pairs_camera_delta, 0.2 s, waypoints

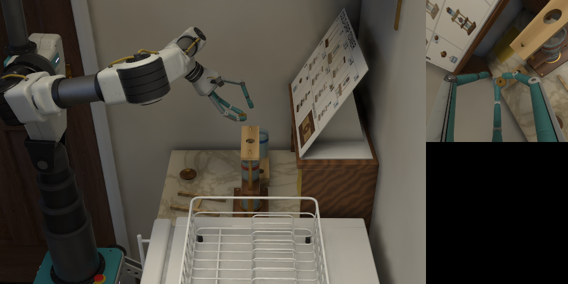R 95 -93 1726, 70 51 50, -69 68 26, 32, tips 0 -28 199, 17 10 201, -15 10 200. Base. Camera 1134, -4 -83 -55

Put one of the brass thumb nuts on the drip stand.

position x=+8 y=+0 z=-63 rotation rx=+0.4 ry=+5.9 rz=+2.8 grip=-15 thumb thumb_x=+0 thumb_y=+1 thumb_z=+0 index index_x=-14 index_y=-1 index_z=-3 middle middle_x=+13 middle_y=-2 middle_z=-3 | base forward=+0 left=+0 turn_left=+0.0
